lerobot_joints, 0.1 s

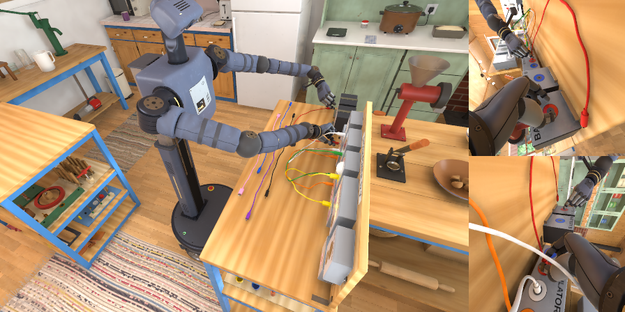R joints 72 -8 -100 50 46 -16 -26, 661 215 915, 78 10 -62, -13 99 0, 0, tips 18 37 123, 16 58 125, 6 45 63, -10 43 56, -22 41 51. L joints 44 58 -43 43 135 -64 -157, 625 523 921, 81 -2 -58, 2 100 0, 14, tips 15 -27 125, 16 -67 126, 6 -44 74, -10 -40 66, -21 -39 60. Torso joints 746. Base. Camera 603 -727 1691, -32 64 -70, 92 38 -7
{"right_j1.pos": 71.6, "right_j2.pos": -8.2, "right_j3.pos": -99.9, "right_j4.pos": 50.4, "right_j5.pos": 45.8, "right_j6.pos": -16.0, "right_j7.pos": -26.0, "right_grip.pos": 0, "right_thumb_x.pos": 17.6, "right_thumb_y.pos": 37.1, "right_thumb_z.pos": 123.0, "right_index_x.pos": 16.3, "right_index_y.pos": 57.8, "right_index_z.pos": 124.7, "right_middle_x.pos": 6.4, "right_middle_y.pos": 44.8, "right_middle_z.pos": 63.1, "right_ring_x.pos": -10.0, "right_ring_y.pos": 42.5, "right_ring_z.pos": 55.7, "right_little_x.pos": -21.7, "right_little_y.pos": 41.5, "right_little_z.pos": 50.9, "left_j1.pos": 43.5, "left_j2.pos": 58.0, "left_j3.pos": -42.8, "left_j4.pos": 43.1, "left_j5.pos": 135.5, "left_j6.pos": -63.5, "left_j7.pos": -157.3, "left_grip.pos": 14, "left_thumb_x.pos": 14.9, "left_thumb_y.pos": -26.7, "left_thumb_z.pos": 124.7, "left_index_x.pos": 15.6, "left_index_y.pos": -67.1, "left_index_z.pos": 125.9, "left_middle_x.pos": 6.4, "left_middle_y.pos": -43.6, "left_middle_z.pos": 74.0, "left_ring_x.pos": -9.8, "left_ring_y.pos": -39.8, "left_ring_z.pos": 66.4, "left_little_x.pos": -21.0, "left_little_y.pos": -38.8, "left_little_z.pos": 59.6, "t1.pos": 745.9, "forward.pos": 0.0, "left.pos": 0.0, "turn_left.pos": 0.0}

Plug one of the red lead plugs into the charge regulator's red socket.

{"right_j1.pos": 74.7, "right_j2.pos": -9.3, "right_j3.pos": -106.1, "right_j4.pos": 46.6, "right_j5.pos": 63.6, "right_j6.pos": -11.1, "right_j7.pos": -37.3, "right_grip.pos": 0, "right_thumb_x.pos": 19.4, "right_thumb_y.pos": 66.9, "right_thumb_z.pos": 107.7, "right_index_x.pos": 22.4, "right_index_y.pos": 26.3, "right_index_z.pos": 107.6, "right_middle_x.pos": 6.4, "right_middle_y.pos": 44.8, "right_middle_z.pos": 63.3, "right_ring_x.pos": -10.4, "right_ring_y.pos": 42.1, "right_ring_z.pos": 56.3, "right_little_x.pos": -21.3, "right_little_y.pos": 41.4, "right_little_z.pos": 50.9, "left_j1.pos": 44.2, "left_j2.pos": 57.4, "left_j3.pos": -43.0, "left_j4.pos": 42.0, "left_j5.pos": 135.1, "left_j6.pos": -63.9, "left_j7.pos": -157.4, "left_grip.pos": 14, "left_thumb_x.pos": 14.8, "left_thumb_y.pos": -26.2, "left_thumb_z.pos": 124.2, "left_index_x.pos": 15.5, "left_index_y.pos": -66.8, "left_index_z.pos": 125.9, "left_middle_x.pos": 5.7, "left_middle_y.pos": -43.7, "left_middle_z.pos": 74.2, "left_ring_x.pos": -10.0, "left_ring_y.pos": -40.3, "left_ring_z.pos": 66.5, "left_little_x.pos": -20.7, "left_little_y.pos": -38.7, "left_little_z.pos": 59.7, "t1.pos": 745.5, "forward.pos": 0.1, "left.pos": 0.0, "turn_left.pos": 0.0}
